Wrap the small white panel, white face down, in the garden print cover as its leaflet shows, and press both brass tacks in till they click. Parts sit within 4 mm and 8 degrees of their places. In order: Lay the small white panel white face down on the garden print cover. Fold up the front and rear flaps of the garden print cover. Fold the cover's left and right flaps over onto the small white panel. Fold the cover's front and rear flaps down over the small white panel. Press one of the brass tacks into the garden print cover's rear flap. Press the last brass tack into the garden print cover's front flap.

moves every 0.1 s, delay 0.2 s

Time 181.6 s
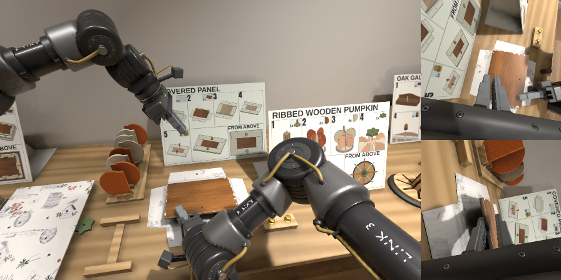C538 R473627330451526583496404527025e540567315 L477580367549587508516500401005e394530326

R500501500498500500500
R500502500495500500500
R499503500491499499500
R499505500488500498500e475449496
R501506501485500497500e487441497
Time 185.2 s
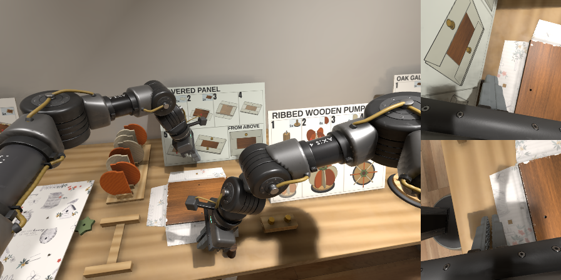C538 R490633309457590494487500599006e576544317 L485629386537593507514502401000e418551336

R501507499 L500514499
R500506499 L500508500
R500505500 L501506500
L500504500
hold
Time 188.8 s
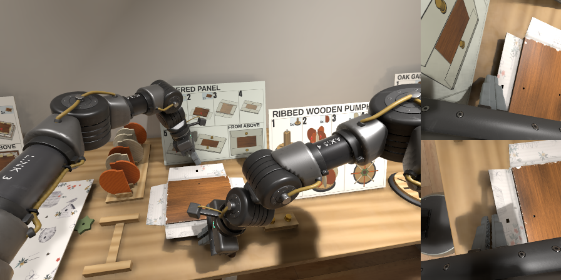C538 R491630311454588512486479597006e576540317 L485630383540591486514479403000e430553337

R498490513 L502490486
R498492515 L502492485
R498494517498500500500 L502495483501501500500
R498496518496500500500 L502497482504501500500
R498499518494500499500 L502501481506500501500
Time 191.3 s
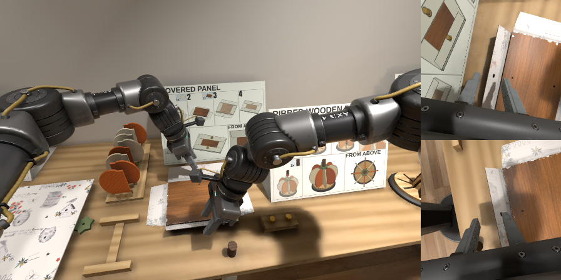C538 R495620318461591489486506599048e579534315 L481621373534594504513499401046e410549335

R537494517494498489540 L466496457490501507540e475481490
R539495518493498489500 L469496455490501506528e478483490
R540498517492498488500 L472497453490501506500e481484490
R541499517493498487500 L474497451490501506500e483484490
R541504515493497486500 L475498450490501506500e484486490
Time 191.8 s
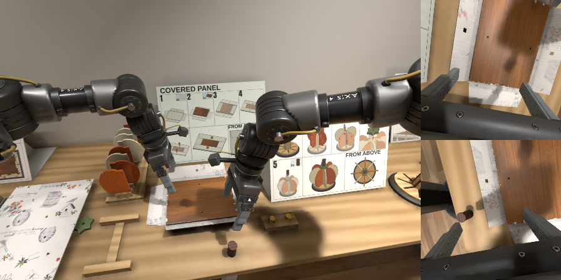C538 R513618326477595479486518597110e580527313 L465619353525596489512486402110e398542330

R540508514492497486500 L475498450490501506500e487486490
R533514510493497487500 L474503453489502508500e490489493
R526517508495497489500 L472509460488503509500e496496497
R518519505496498492500 L475517475489503509500e505498502
R511519503497498494500 L480523489492503508500e511501506
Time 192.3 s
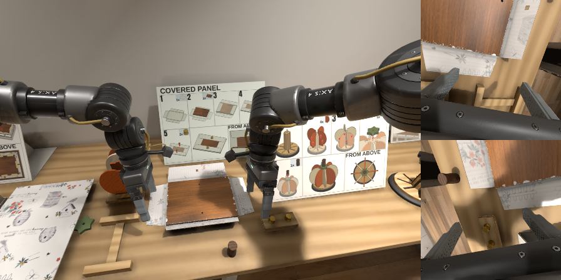C538 R531621333500594466487534593110e571524314 L452619329513595473513471405110e389535325

R506517501e493517505 L489523498495502505500e511506507
R502514500e500516504 L496519500
R501510499 L499513499
R500507500 L500508499
R500503500 L500504500
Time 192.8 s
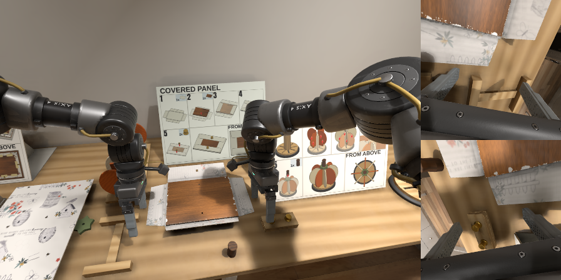C538 R535629334507592463487538592110e565531316 L446629324504593463513462408110e392537327

hold
hold
R497501500 L503502500
R494500499 L505501500
R493500499 L507501501
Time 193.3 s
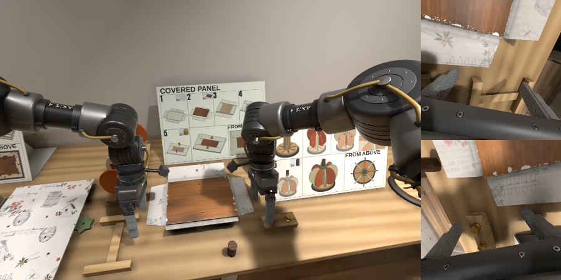C538 R535630335507593463487537592109e565532317 L445630325504593464513463408109e392538327

R495500500 L507501501
R497500500 L506500500
R499499500 L504499500
R499497500499501503500 L503497500500500496500
R499495499499502506500 L503495500501499493500
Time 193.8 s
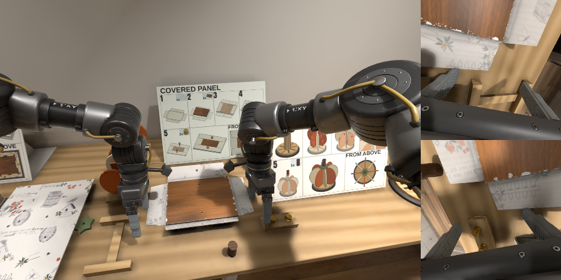C538 R533630334507593463488538592110e563532317 L447630325503593463514463408110e394538328

R498493498501502509500 L503493499501498491500
R497492498502503510500 L503491499501497491500
R496492498502503511500 L505489500501497490500
R495491498502503511500 L506488501501497490500
R493491498503502510500 L507488501501497491500
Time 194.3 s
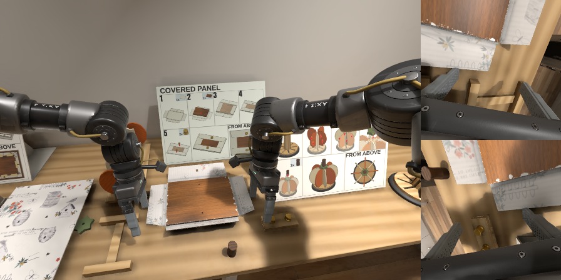C538 R533627334495593464488535593110e572531316 L448627324515592465514463408110e387538325

R491490498503502508500 L509488501501497492500
R489491498502501506500 L511489501501499494500
R490492498502501504500 L510491501501500496500
R497497499502502501500 L502496500501501499500
R507503500502504498500 L492503498501502502500
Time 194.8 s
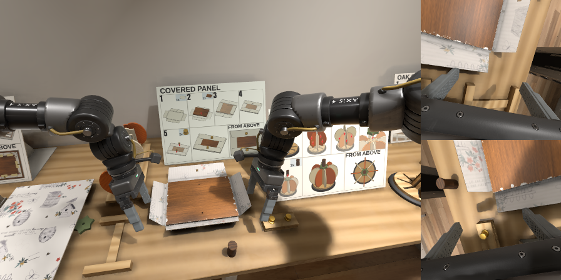C538 R530623333482593468488530595109e584531314 L451622325527591467514463408110e380538320

R510509501502507496500 L487509497501502505500
R509513500502509494500 L487513497502502506500
R504516500501509494500 L491517498502502506500
R501515500500508495500 L494517499502502505500e509502506
R499510500500505497500 L498511500
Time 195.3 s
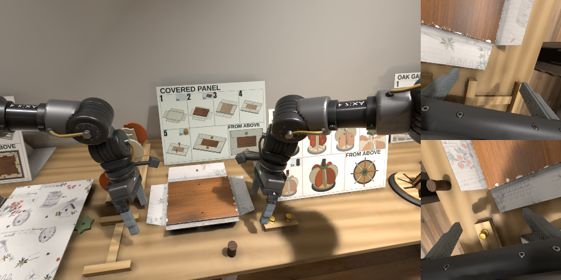C538 R532625333483595474498526596110e587532313 L448624324522592469513466407110e380538320

hold
L500500500500500501500
R500500499
hold
R499502500500502500500 L500501500
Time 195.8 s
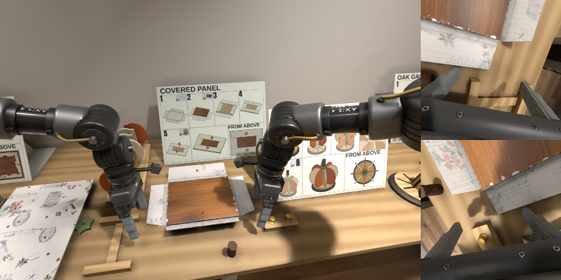C538 R532630333486596475507526596110e585534314 L446629324517594470513468406110e383539322

R496505500501505501500 L501504499
R494506499503506504500 L503506499500500499500
R492504498504506507500 L504504500
R494502498504506510500 L505500501501498494500
R495500499504505515500 L506497501502496487500
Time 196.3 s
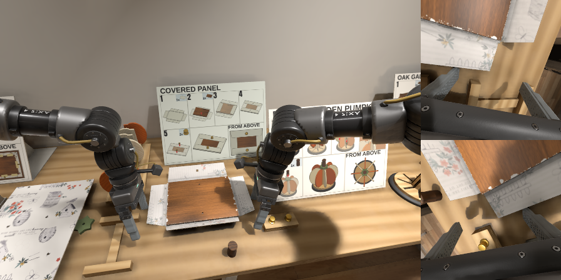C538 R531631333483596478511525596110e588537314 L447630324517594470513468406110e383540322

R494498499504503518500 L506495500503494482500
R493494498504502520500 L507492500503494480500
R494492498503500519500 L508490500503494480500
R495490499503498517500 L509489501504494480500
R494488499504495513500 L511490501506494483500
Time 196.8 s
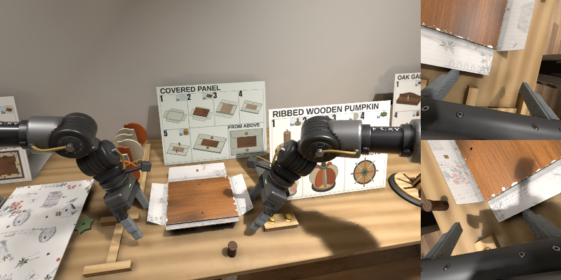C538 R528630332455588487513521597110e605544308 L450628324542588476513468406110e371545314

R493488498503493509500 L512492500508496488500
R492490498503491505500 L514495500510498494500
R491493499504490501500 L515498501512500499500
R490497499506490498500 L515500502512501504500
R489500499508491495500 L515502502512501507500
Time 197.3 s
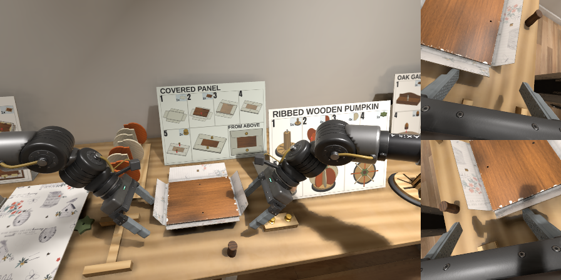C538 R524625331442580486499517599110e612548304 L455625324560579490514478403110e361550304

R488503498509493494500 L515504502510501507500e522491521
R487504498508495495500 L516505501507500507500e521493522
R486506498505497496500 L515505502504500506500e523496521
R486507498502498496500 L515506502501500505500e523496520
R487508498501499496500 L513508502500501504500e523497518
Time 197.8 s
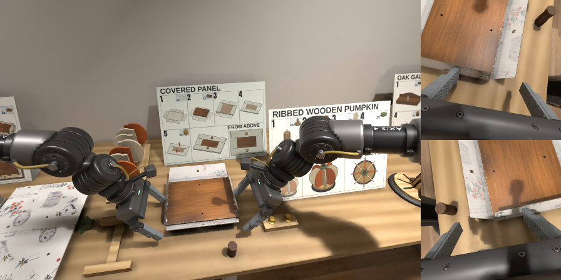C538 R519626331450586489488505599110e605543308 L462626325552585503514495401110e369548312

R488510498 L512510502e516503513
R489510498 L511510501
R489507498 L512507501
R488504498 L512504501
R488504498 L511504501
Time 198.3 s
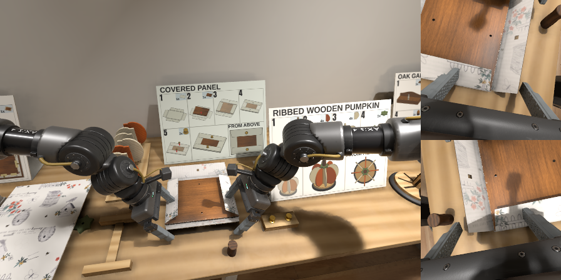C538 R512629330454588491486503599110e597544312 L469630326547588504514497401110e378547320

R491505499 L509505501
R494505499 L506506501
R498504499 L503506500
R499502499 L501507500
R500501500 L501509500
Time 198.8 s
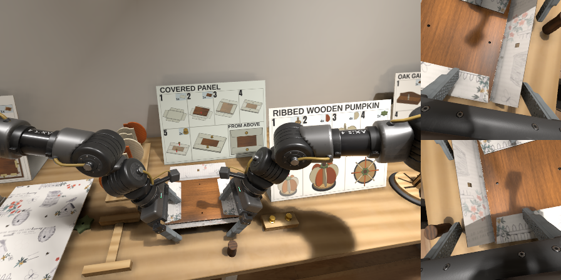C538 R508632329454588491486503599110e593546313 L474632327547588504514497401109e383549323

hold
hold
hold
hold
hold
R501502503
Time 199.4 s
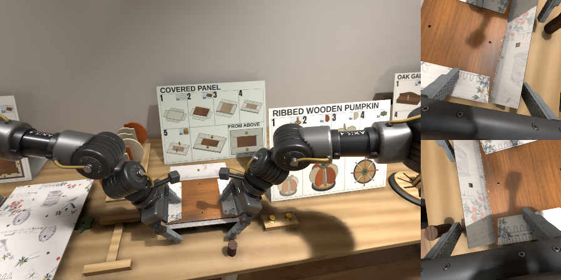C538 R507632329454588491486503599110e593547314 L474632328547588507514500401109e383550324

hold
hold
hold
R501498508494501497460
R501495514489502494460
R499494517485502493460
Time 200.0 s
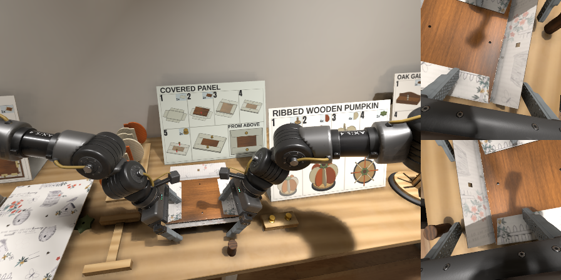C538 R508632330454588490486503599109e593547314 L474632328547588507514500401109e383550324

R498494514484500493464
R498496513485499494500
R498496513487499495500
R498498515
R498499516499500499500
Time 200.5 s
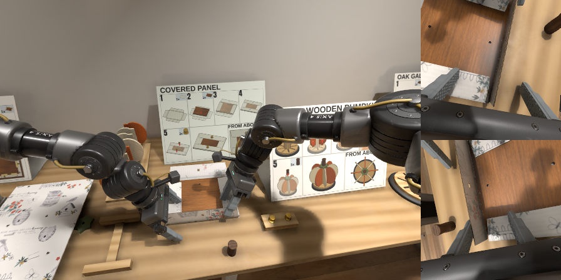C538 R507629336464588468488529595060e579543318 L474632328547588507514500401109e383550324

R498502516505500501500
R498504515510500502500
R499506514514501503500
R499507513515501503500
R499506510515501504500
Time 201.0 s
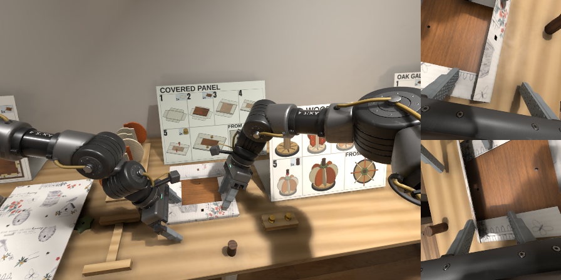C538 R506629343464589472488525596060e572542318 L474632328547588507514500401110e383550324

R499506507515500505500
R500505504514500505500
R500505502512500504500e520501496
R500506500510500504500
R500507500509500503500
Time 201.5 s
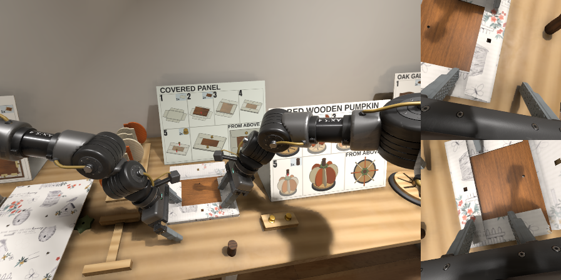C538 R506631346457590495488500599060e583544317 L474632328547588507514500401110e383550324

R501508499
R501509500502500500500
R500509500
hold
hold
L501497505498501501490
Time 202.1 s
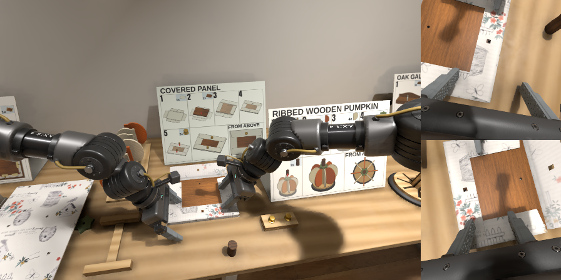C538 R506632346454589503488490599059e588545316 L474633328547588507514500401110e383551324

L501488512500501501500
L500483524507501501500
L497484532513500502500
L495488539516500502500
L495491544516500502500e499493499
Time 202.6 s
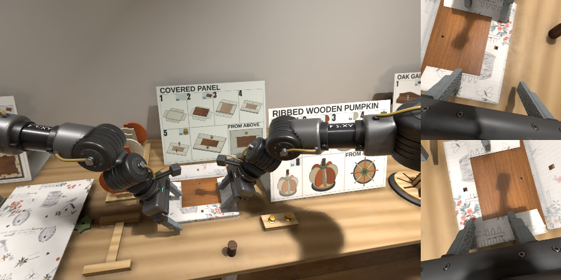C538 R506631346454589503488491599059e588545315 L474629332546588510513504401100e383548324

L494494547515500502500
L494496546512500502500
L495499541507500501500
L495502536
L497506528496500499500
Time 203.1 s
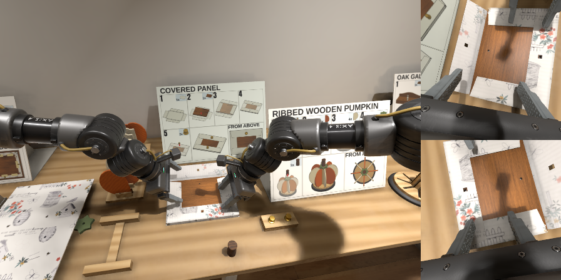C538 R506632346454589503488490599059e588545315 L471624354543584532512530405100e383546324

L498510520490500498500
L499512510486500498500
L500513501485500498500
L501512494486500498500
L501509490489500499500
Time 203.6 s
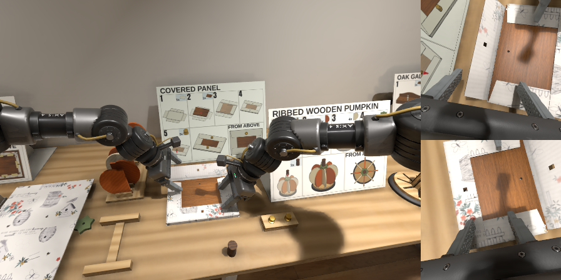C538 R506632346454589503488491599059e588545315 L470628366545587522512518402100e385548325

L501503488497500500500
L502498487505499501500
L502497486509500501500e491494495
L502496486509500501500e494495496
L502496486507500501500
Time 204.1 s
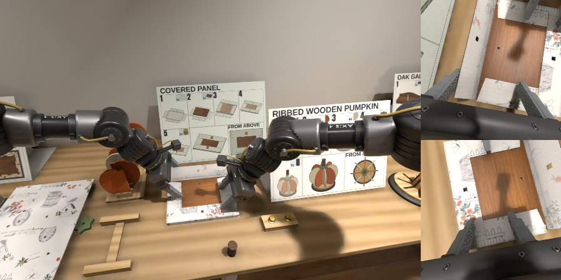C538 R506632346454589503488491599059e588545315 L471630360545588516513512402100e386549325

L502497485505500501500
L502498485
L502500485499500500500
L501502485495501497500
L500503486493501495500
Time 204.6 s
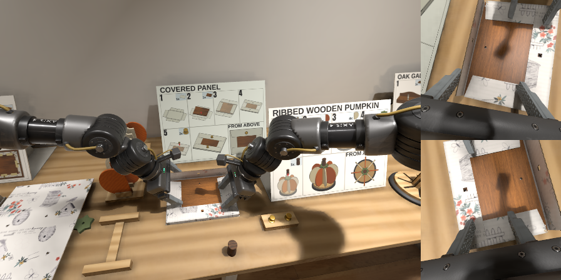C538 R506631346454589503488491599059e588544315 L471628352544586525513521403100e384547324

L498505487491501493500
L498506489490501492500
L497507493489501493500
L497508496490501494500
L498510499494500496500
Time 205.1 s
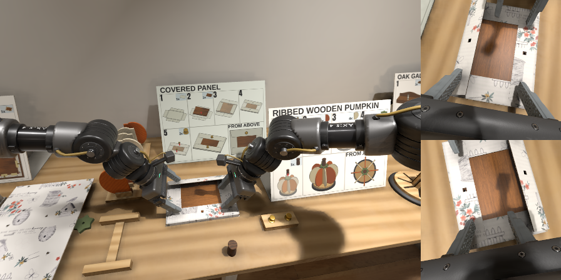C538 R506631346454589503488491599059e588544315 L471629346553584514513508401100e379550321

L499512500
L499509501
hold
hold
hold
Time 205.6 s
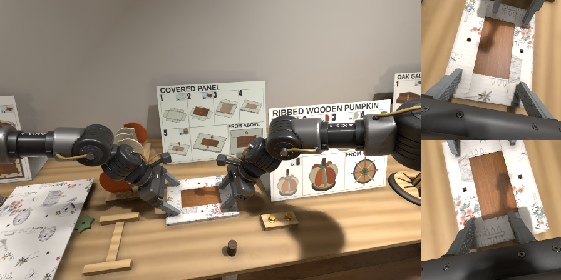C538 R506631346454589503488490599059e588544316 L471631346558581508513500401100e376554319

hold
R501503500
R502497500501501500500
R508487496501504500500
R517478491500509501500
R530481483498516502500
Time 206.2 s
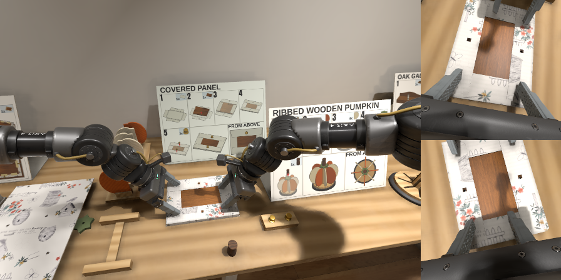C538 R506631345454589504489490599059e589544315 L471631345558581507513500401100e376554319

R542489476497522502500
R548494472497526502500
R549495471497527503500e552496469
R549495472496526503500
R548496473496526503500
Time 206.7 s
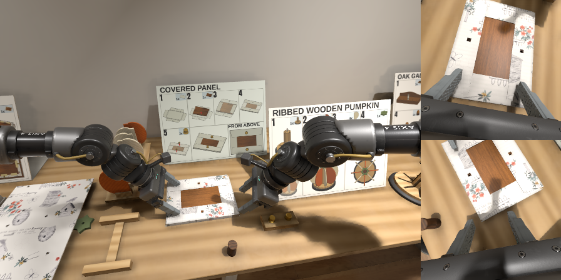C538 R522623336454588515519493598060e609540306 L470631345558581507513500401100e376554319

R543498476497524502500
R536500480497520502500
R518504491498512501500
R503509500
R496508503
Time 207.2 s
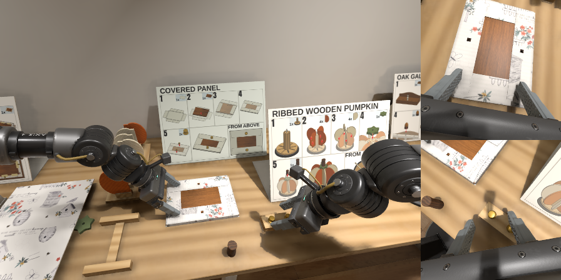C538 R543622324459586529556498583060e630540290 L470632345558581507513500401100e376554319

hold
hold
hold
hold
hold
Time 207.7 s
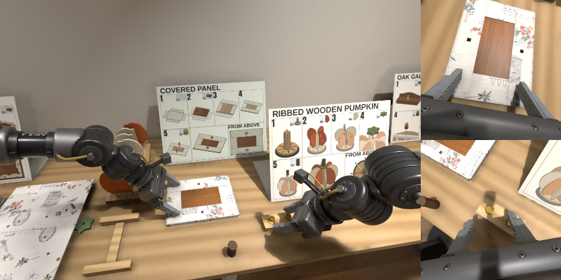C538 R546624323461587531562500579060e630542290 L471632345558581507513500401100e376554319

hold
R499500501
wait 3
R496503504500500500477
R492506506
R489510508
R489511508
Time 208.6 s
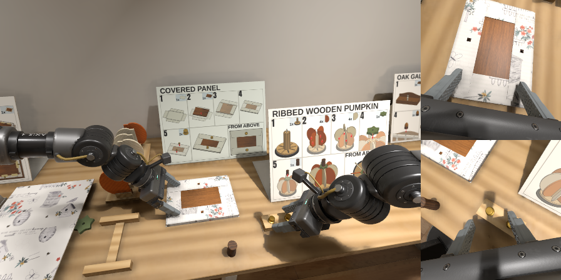C538 R544624324461587531562500579058e629542290 L470632345558581507513500401100e376554319

R492511506e491505509
R496509504
R499506502
hold
hold
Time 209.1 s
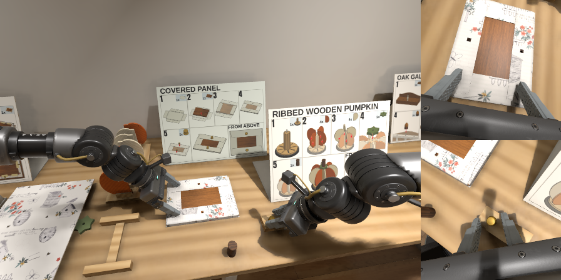C538 R541629326461587531562500579037e625545295 L471632345558581507513500401100e376554319

hold
R499500500499500500464
hold
hold
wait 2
R500501501
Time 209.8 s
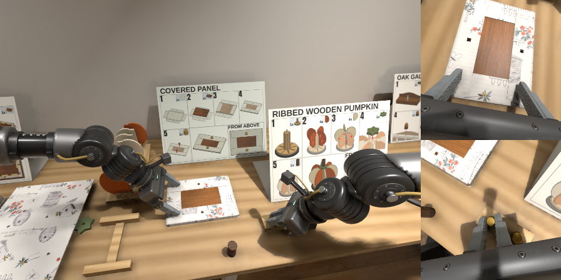C538 R541629326461587530562500579015e625546295 L471632345558581507513500401100e376554319

R500498501
R500494501
R500489500
R501485499
R494485504
R480490513
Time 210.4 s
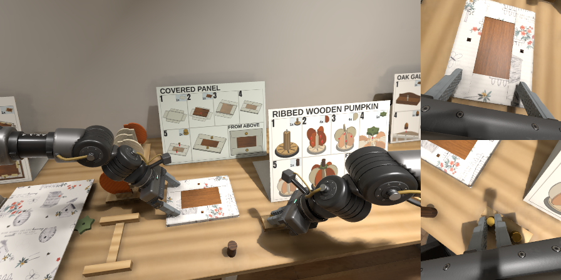C538 R541627326461587530562500579015e625544295 L471632345558581507512500401100e376554319

R467496522
R459500528e457496530
R456502529
R455502530
R455502530
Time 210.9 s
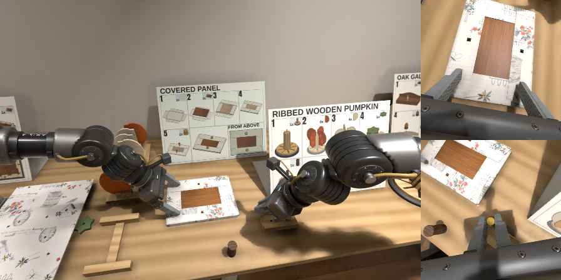C538 R530623333461587530562501579015e614540303 L471632345558581507512500401100e376554319

R455502530
R455501530
R455501530e452503515
R458501528e454503512
R463502524e461502508
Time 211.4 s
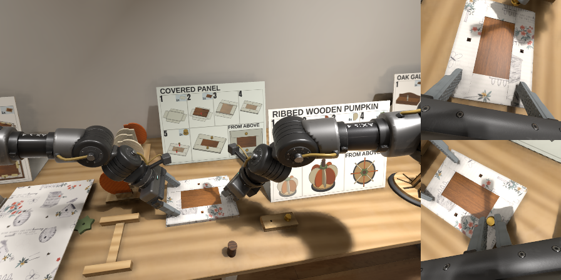C538 R507624348461587530562501579015e590542314 L471632345558581507513500401100e376554319

R473504518
R486507511
R495507505
hold
hold
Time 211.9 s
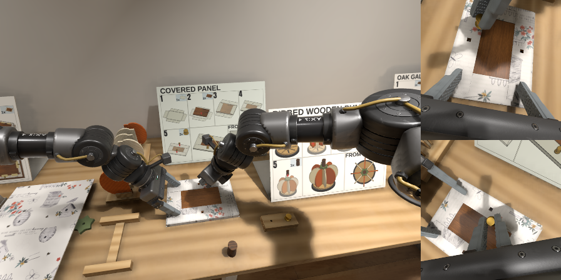C538 R491625358461587530562501579015e573543318 L471632345558581507513500401100e376554319

hold
hold
R497502504
R493504507 L499506501
R490506509501501500500
R489507510
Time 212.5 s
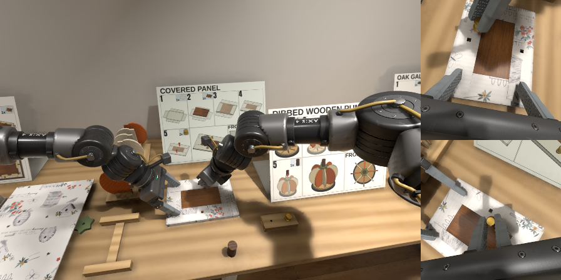C538 R490626359461587530562500579015e572544318 L471632345558581507513500401100e376554319

R492509507
R496509503
R500509501
R501508501
R501507501
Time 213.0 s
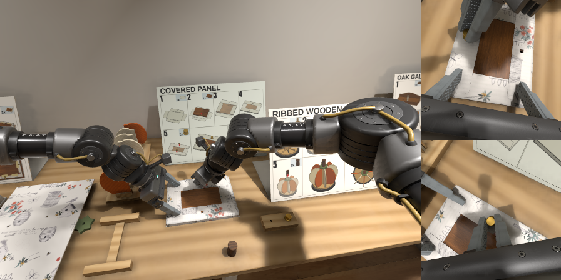C538 R486630362461587531562500578015e567547319 L471632345558581507513500401100e376554319

R500506501
R500506500
hold
hold
R500505500
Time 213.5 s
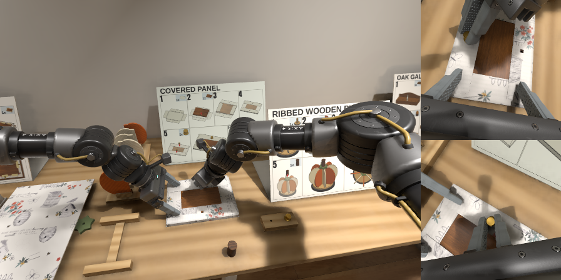C538 R486632362460586532562499578015e567549319 L471632346558581507513500401100e376554319

R500502500
R500499500
R500498500
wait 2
R500499500500499500521
hold
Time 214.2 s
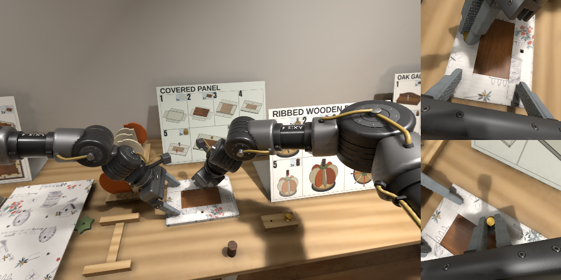C538 R486631362461587532562500578015e567549319 L471632345558581507512500401100e376554319

R501494500
R502486499
R507475496
R516469492
R530480484 L500506501
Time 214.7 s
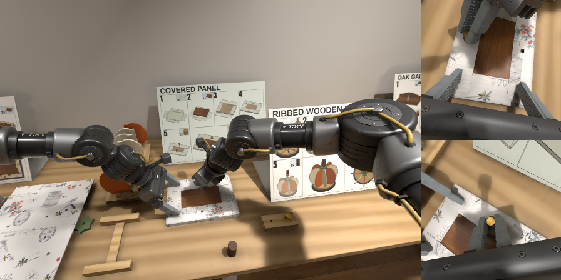C538 R486630362461587531562499579019e567547319 L471632345558581507512500401100e376554318

R543492478499501500500
R550500474
R551501473e552494485
R551502473500500500500
R551502473
